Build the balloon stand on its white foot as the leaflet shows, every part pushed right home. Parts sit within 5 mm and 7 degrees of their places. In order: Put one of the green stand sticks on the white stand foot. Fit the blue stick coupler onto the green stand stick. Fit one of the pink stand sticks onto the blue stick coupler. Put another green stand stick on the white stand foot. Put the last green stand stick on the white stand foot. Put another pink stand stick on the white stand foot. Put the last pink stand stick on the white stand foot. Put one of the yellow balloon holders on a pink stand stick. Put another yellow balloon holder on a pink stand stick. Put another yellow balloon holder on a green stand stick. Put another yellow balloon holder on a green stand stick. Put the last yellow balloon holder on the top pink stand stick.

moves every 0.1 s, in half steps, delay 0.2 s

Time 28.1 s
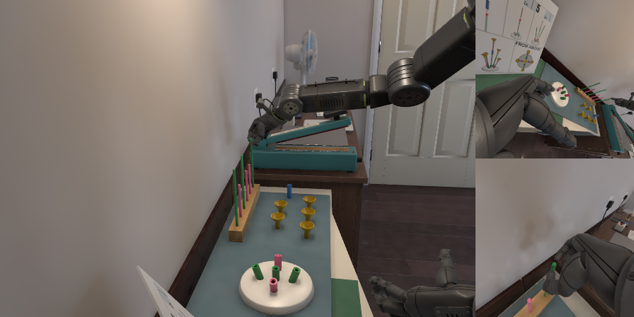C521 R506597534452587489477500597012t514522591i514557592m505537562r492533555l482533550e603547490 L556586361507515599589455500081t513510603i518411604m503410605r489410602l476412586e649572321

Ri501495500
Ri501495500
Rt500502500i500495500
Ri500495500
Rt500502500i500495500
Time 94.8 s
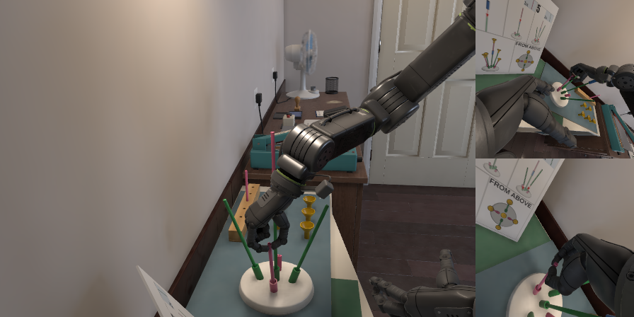C521 R511606403509600499403509477000t515529590i516545592m505538554r492535548l482534544e583555462 L556586361507515599589455500081t513510603i518411604m503410605r489410602l476412586e650572321

R502514506
hold
hold
hold
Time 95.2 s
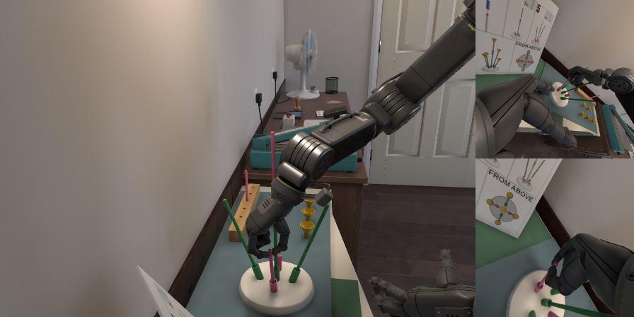C521 R511609404509600499403509477000t515529590i516545592m505538554r492535548l482534544e584555462 L556586360507515599589455500081t513510603i518411604m503410605r489410602l476412586e650572321

Rt500502500i500497499
Rt500500501i500500501
Rt500499500i500501500
Rt500498500i500502500
Rt500497499i500503499
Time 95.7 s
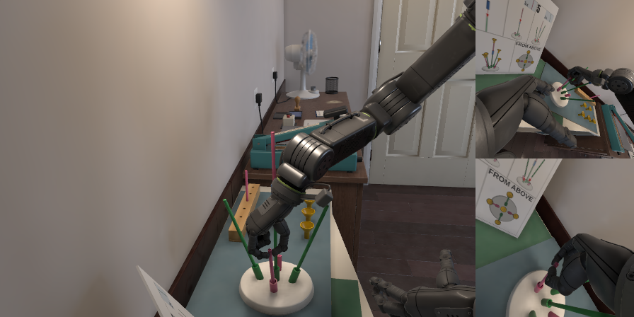C521 R511609404509600499403509477000t515528591i516545593m505538554r492535548l482534544e584555462 L556586360507515599589455500081t513510603i518411604m503410605r489410602l476412586e649572321

Rt500497500i499503500
Rt499492501i498510500m500499503r500500502l500500501
Rt500495501i499509500m500500505r500500503
Rt499497500m500500505r500499503l500499504
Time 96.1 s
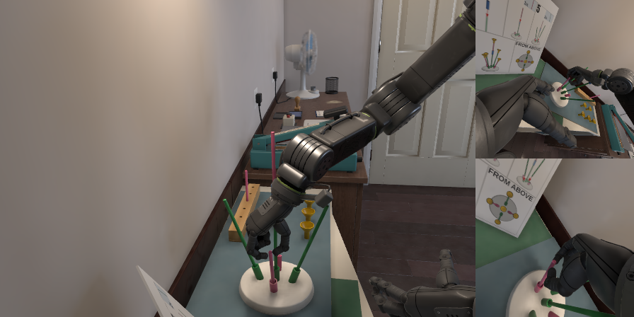C521 R511609404509600499403509477005t515526590i515548592m505538554r492535548l482534544e584555462 L556586361507515599589455500081t513510603i518411604m503410605r489410602l476412586e650572321

R502498500m500500505r500500502
R502486500r500500502
R500466498r500500502e487486507
R502444498500498500500l500500501
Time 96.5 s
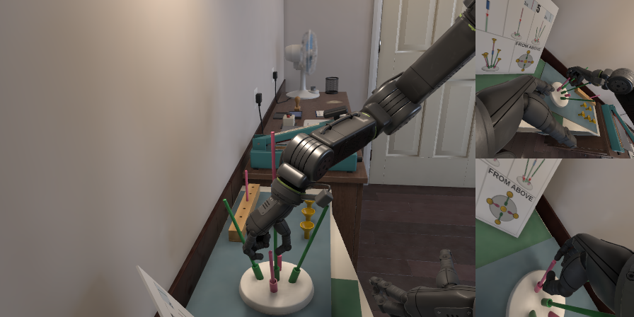C521 R511609404509600499403509477013t514521591i514557592m505537561r492535552l482533548e584555462 L556586361507515599589455500081t513510603i518411604m503410605r489410602l476412586e650572321

R510428497498496502500r500500502l500500501
R528418502492492505500
R549408506489488507500l501500501
R565402513485484509500r500499501
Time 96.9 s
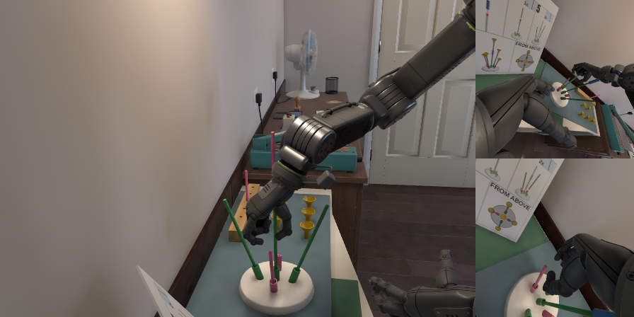C521 R511599404508600499403507476013t514522591i514557592m505537562r492534554l482533549e582553465 L556586360507515599589455500081t513510603i518411604m503410605r489410602l476412586e650572321

R574398518481482510500
R573398530477484510500
R568402547473490510500
R556416570471498510500
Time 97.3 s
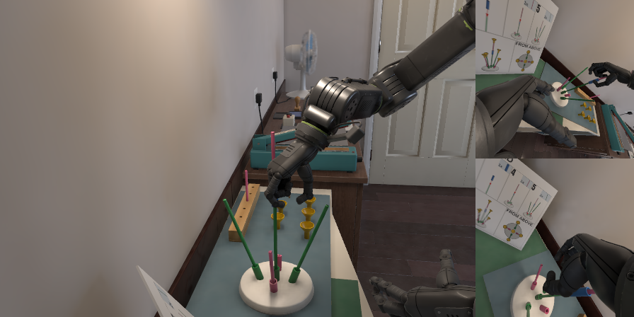C521 R522581406502599489406498466013t514521591i514557592m505537562r492534555l482533550e587549477 L556586361507515599589455500081t513510603i518411604m503410605r489410602l476412586e650572321

R540436593471508508500
R519462609470518504500
R500488618472526500500e569396585
R484510622476532496500
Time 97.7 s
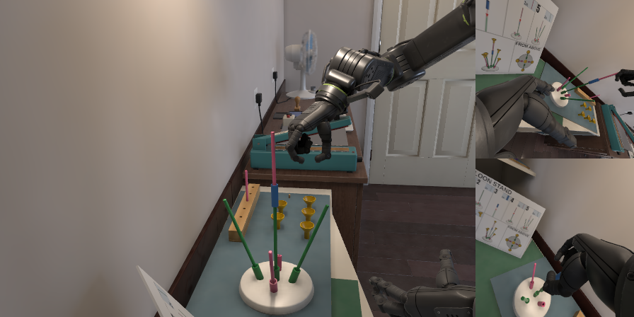C521 R531567419495596472406486469013t514521591i514557592m505537562r492533555l482533550e599539495 L556586361507515599589455500081t513510603i518411604m503410605r489410602l476412586e649572321

R476526620481536494500
R470534617483538493500
R469540613487540493500
R469544611489542493500
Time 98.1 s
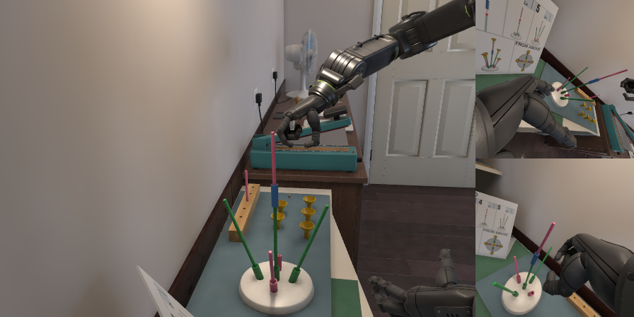C521 R528569440490591459402485490013t514522591i514557592m505537562r492533555l482533550e611522508 L556586361507515599589455500081t513510603i518411604m503410605r489410602l476412586e649573321

R469548611489542493500
R467550609491544493500
R469552607493544493500
R468552603496544494500
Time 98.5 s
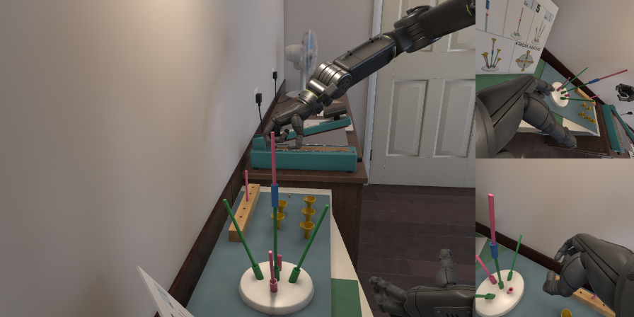C521 R521578463483588455402491520013t514521591i514557592m505537562r492533555l482533550e615519510 L556586361507515599589455500081t513510603i518411604m503410605r489410602l476412586e649573321

R468552601496544494500
R470552601496544494500
R472552599496544496500
R472552597498546496500
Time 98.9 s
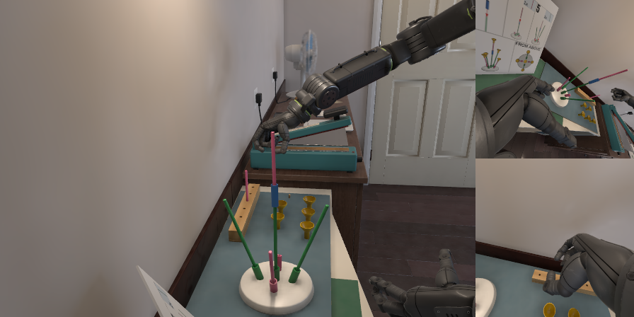C521 R515587480475587457409495542013t514521591i514557592m505537562r492533555l482533550e616525508 L556586361507515599589455500081t513510603i518411604m503410605r489410602l476412586e649573321

R472552597498546496500
R474552592500544496500
R475548586500542498500
R480542572502536498500
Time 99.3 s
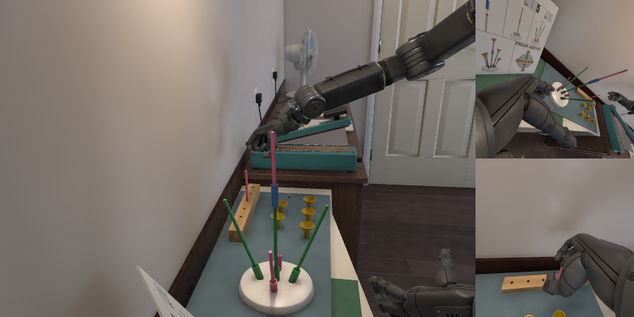C521 R509597501465586463427500568013t514521591i514557592m505537562r492533555l482533550e613537502 L556586361507515599589455500081t513510603i518411604m503410605r489410602l476412586e649573321

R486532553502528498500
R493520531502518500500
R497508512
hold
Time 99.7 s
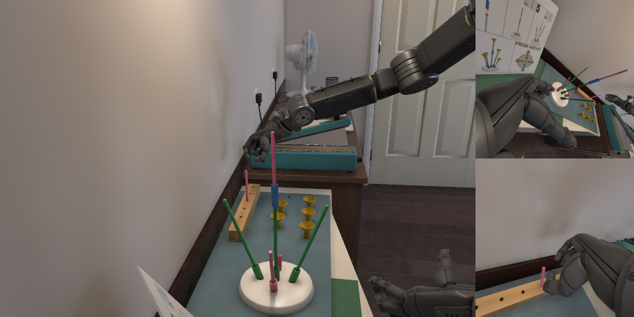C521 R506603512460587470440501580013t514521591i514557592m505537562r492533555l482533550e608543496 L556586361507515599589455500081t513510603i518411604m503410605r489410602l476412586e649573321

hold
hold
hold
R493514493
R487528487
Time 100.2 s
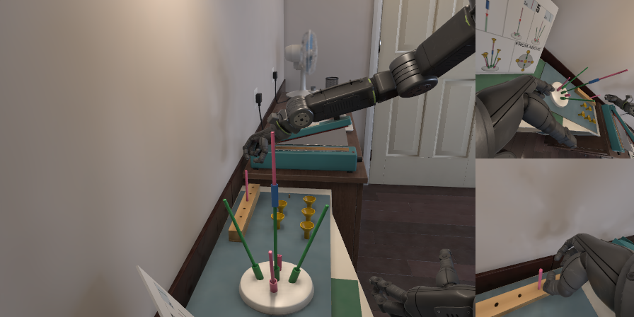C521 R505604513459587471441500581013t514521591i514557592m505537562r492533555l482533550e608543496 L556586361507515599589455500081t513510603i518411604m503410605r489410602l476412586e649573321

R483536483
R485534485
R487530487
R491522491
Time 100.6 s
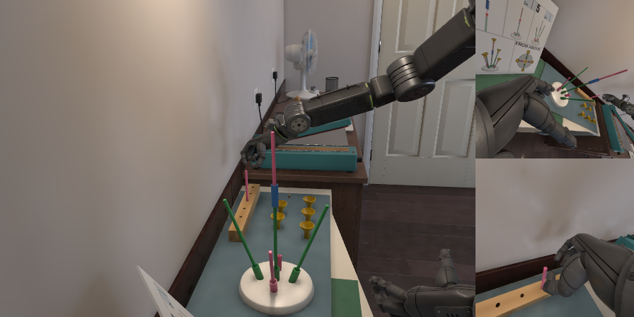C521 R503608511460587471441500581013t514521591i514557592m505537562r492533555l482533550e605546492 L556586361507515599589455500081t513510603i518411604m503410605r489410602l476412586e649573321

R496512494
R500504496
hold
hold
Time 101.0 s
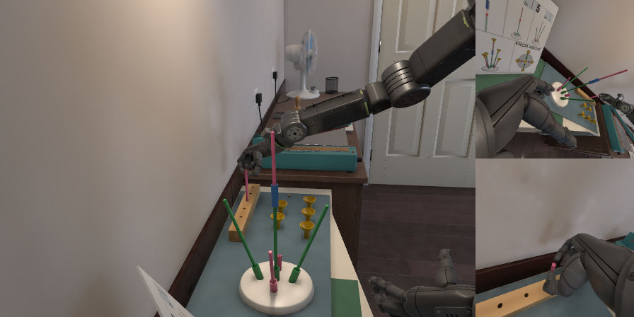C521 R501613510460587471441500581013t514521591i514557592m505537562r492533555l482533550e601548489 L556586361507515599589455500081t513510603i518411604m503410605r489410602l476412586e649573321

hold
Rt501505500i501495500
hold
Ri500495500
Ri500495500
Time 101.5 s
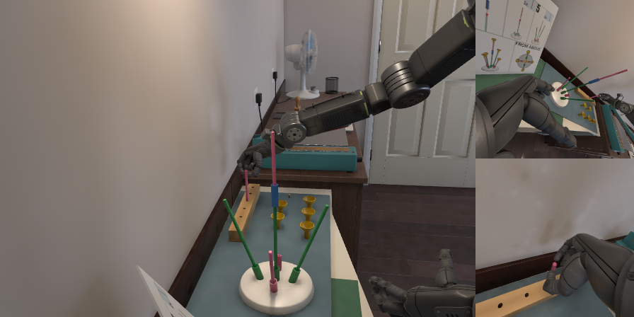C521 R501613510460587471441500581010t514523591i515554592m505537562r492533555l482533550e601548488 L556586361507515599589455500081t513510603i518411604m503410605r489410602l476412586e649573321

Rt500501500i500495500
Rt500502500i501495500
Rt500503500i501495500
Rt500504500i501495500
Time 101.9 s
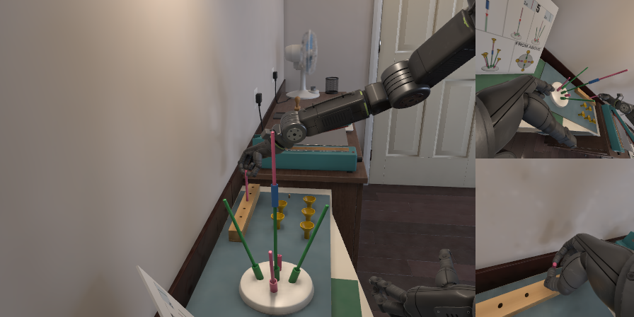C521 R501613510460587471441500581003t515527591i515548592m505537562r492533555l482533550e601548488 L556586361507515599589455500081t513510603i518411604m503410605r489410602l476412586e649573321

Ri500496499
Rt500501499i500498499
Rt500504497i500496497m500500498r500501498l500500499
Ri501496497m500500497r500500497l500500498
Rt501505497i501495497
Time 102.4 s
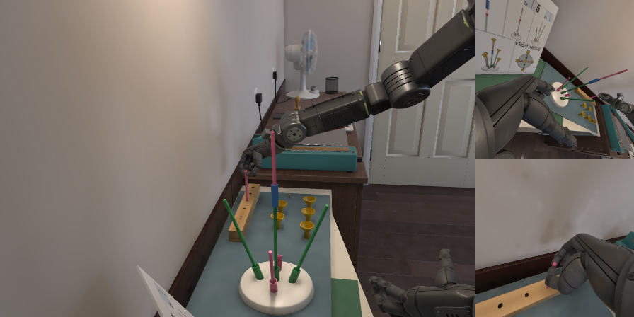C521 R501613510460587471441500581000t515529591i516545592m505537562r492533555l482533550e601548488 L556586361507515599589455500081t513510603i518411604m503410605r489410602l476412586e649573321

Rt501505498m500500497r500500498l500500498
R502490498r500500498l500500498
R502476498t501504499i501496498m500500497r500500498
R502464498t500503499i500497499r500501498l500501498
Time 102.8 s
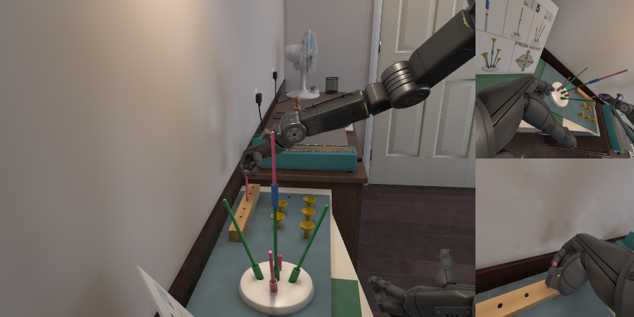C521 R501613510460587471441500581000t515529590i516545592m505537559r492534552l482533548e601548488 L556586361507515599589455500081t513510603i518411604m503410605r489410602l476412586e649573321

R504456498m500500499e512480523
R504456500
R502460498m500500501l500500501
R502472498
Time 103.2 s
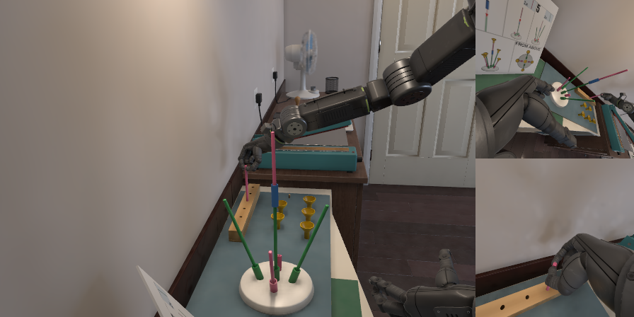C521 R501608510459587471441500581000t514529590i516545592m506537556r492534550l482534545e603547491 L556586361507515599589455500081t513510603i518411604m503410605r489410602l476412586e649572321

R502484498
hold
hold
hold
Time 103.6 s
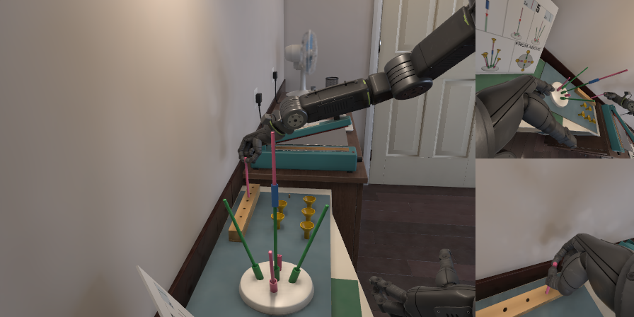C521 R501603510460587471441500581000t514529590i516545592m506537557r492535550l482534546e604544493 L556586361507515599589455500081t513510603i518411604m503410605r489410602l476412586e649572321

R506492479498494502500
R511488459496488502500
R516480430492482505500
R519476412491478507500
R522474398489474509500
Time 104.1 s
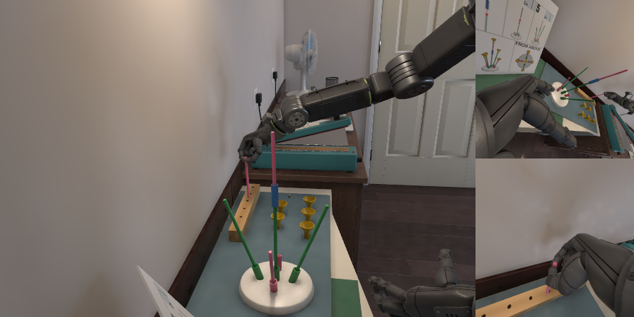C521 R501602507460586469439500579000t514529590i516545592m506537557r492535550l482534546e606544494 L556586361507515599589455500081t513510603i518411604m503410605r489410602l476412586e649572321

R521474390489474509500t501503499i501496497r500500501
R521474388489472509500
R523476386489472509500t501504499i501495497m500500499r499500500l500500499
R523478386487470509500t501505498r499501498e512498505
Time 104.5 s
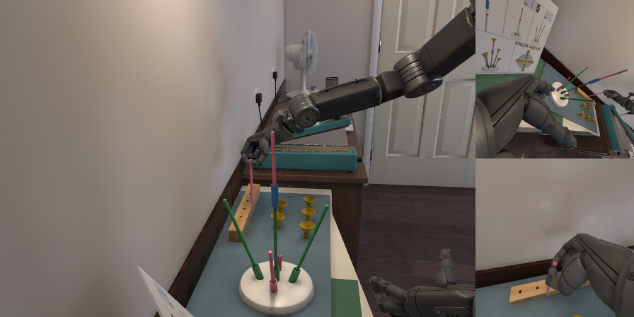C521 R505597487461582457427501568000t514529590i516544592m506537557r492535550l482534546e613544496 L556586361507515599589455500081t513510603i518411604m503410605r489410602l476412586e649572321

R527482385487470507500m500500498l500500498e508500503
R529486385487470509500e506500501
R533492387487470509500e504504498
R537502391485468509500
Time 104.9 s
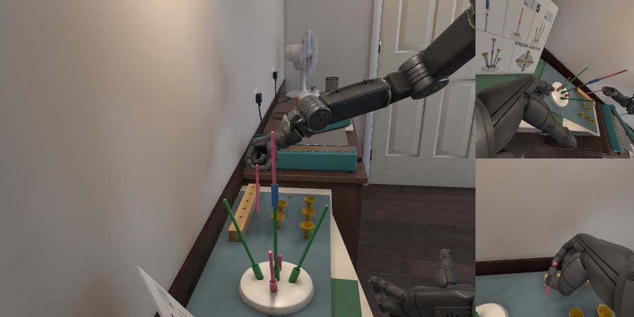C521 R509593466466576445416501554000t515529590i516544592m506537555r491535549l482534545e615545496 L556586361507515599589455500081t513510603i518411604m503410605r489410602l476412586e649572321

R542512400485466509500
R540520420487470509500
R533524443491478507500
R521528464494486504500
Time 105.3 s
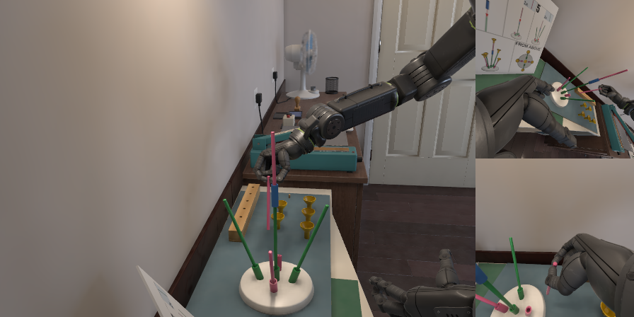C521 R514594449472570434408500539000t515529590i516544592m506537555r491535549l482534544e616546496 L556586361507515599589455500081t513510603i518411604m503410605r489410602l476412586e649572321

R510530479t501504499
R503520488t501503499i501497498
Rm500500501r500500501l501500501
Rm500500502
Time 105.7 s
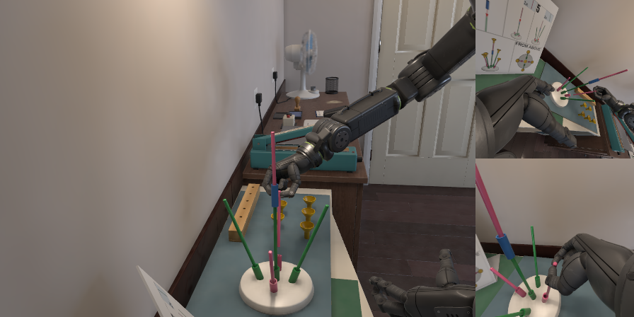C521 R518599441477567429404498529000t515529590i516544592m506537555r491535549l482534544e615546495 L556586361507515599589455500081t513510603i518411604m503410605r489410602l476412586e649572321

Rt500503499r500499502
hold
R504500500
R502504500498500498500
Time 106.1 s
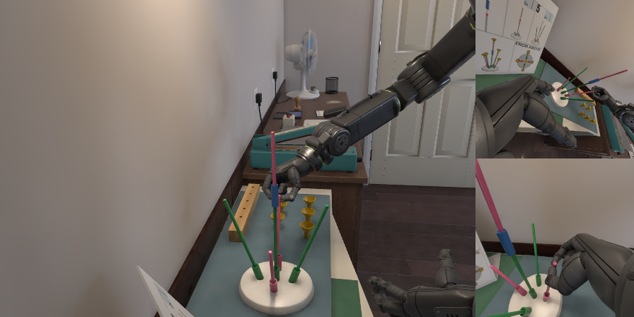C521 R518600440477566429404498529000t515529591i516544592m506537557r491535550l482534545e614547494 L556586361507515599589455500081t513510603i518411604m503410605r489410602l476412586e649572321

R502510498
R502512496
R502512496
R501514494
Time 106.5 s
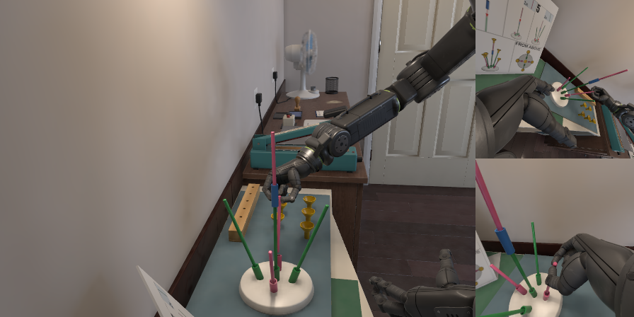C521 R518601440478566428404499529000t514529590i516544592m506537557r491535551l482534545e614547494 L556586361507515599589455500081t513510603i518411604m503410605r489410602l476412586e649572321

R501518492
R501520492
R501522492
R501522490
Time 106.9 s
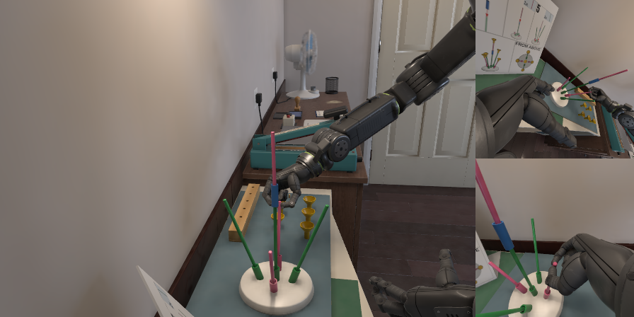C521 R518604439478566428404499529000t514529590i516544592m506537557r491535551l482534545e613548493 L556586361507515599589455500081t513510603i518411604m503410605r489410602l476412586e649572321

R499520492
R501514494
R502506498
hold
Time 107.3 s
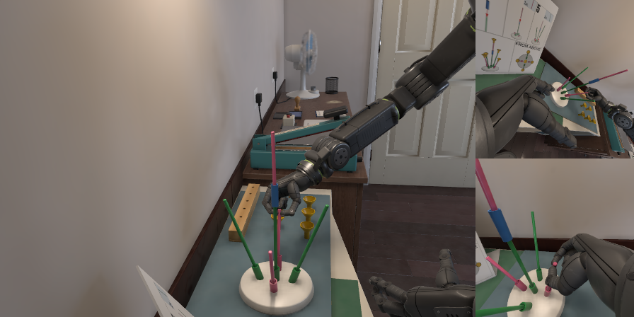C521 R518608438478566428404499529000t514529590i516544592m506537557r491535551l482534545e612550491 L556586361507515599589455500081t513510603i518411604m503410605r489410602l476412586e649572321

hold
hold
Rt501502499i500498499
Rt499500500i500499500
Rt500499500i500501500
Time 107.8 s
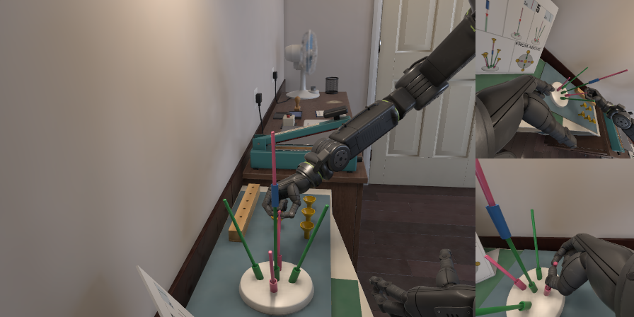C521 R518609438478566428404499529000t515529590i516544591m506537557r491535551l482534545e612550491 L556586361507515599589455500081t513510603i518411604m503410605r489410602l476412586e649572321

Rt500498500i500502500
Rt500497500i500503500
Rt500497500i500503500
Rt500492501i499511500m500500502r500500502l500500501
Rt499489501i498514500m500500504l500500502
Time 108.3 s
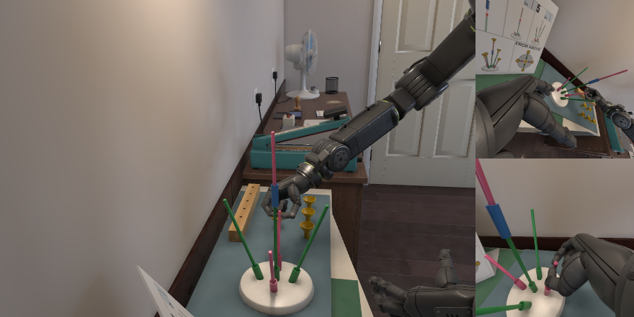C521 R518609438478566428404500529002t515527590i516546591m506537557r491535551l482534545e612550491 L556586361507515599589455500081t513510603i518411604m503410605r489410602l476412586e649572321

Rt499492501i498512500m500500504l500500502
Rt499497499m500500503r500500502
Rm500500502l500500501
Rr500500502l500500501
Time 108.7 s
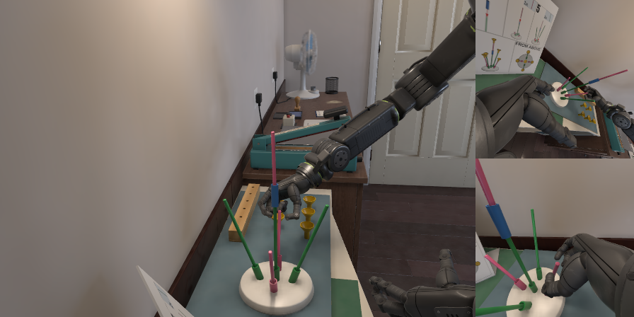C521 R518609438478566428404499529019t514517591i515559592m506537560r491535552l482534547e612550491 L556586361507515599589455500081t513510603i518411604m503410605r489410602l476412586e649572321

R504490506l500500501
R508476519l500500501
R515466535r500499501
R522466548500502498500
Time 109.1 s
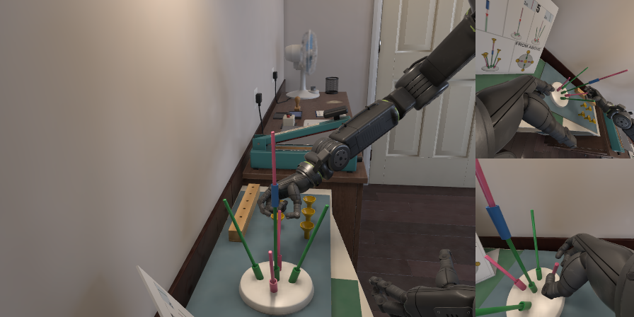C521 R518608438478566428404499529019t513517590i514562592m506537562r491534555l482534548e612550491 L556586361507515599589455500081t513510603i518411604m503410605r489410602l476412586e649572321

R531478564502508498500
R543494579504514498500
R550504592506520496500
R553502602508524495500
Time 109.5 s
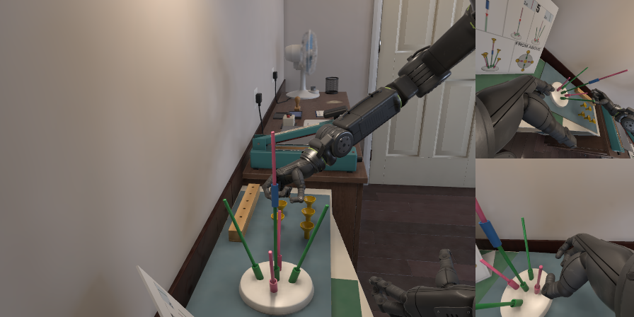C521 R522603448476567429405500532019t513517590i514562592m506537562r491534555l482534549e616544497 L556586361507515599589455500081t513510603i518411604m503410605r489410602l476412586e649572321

R551496606508528495500
R547492608510528495500
R545492611509530493500
R545494611509530493500
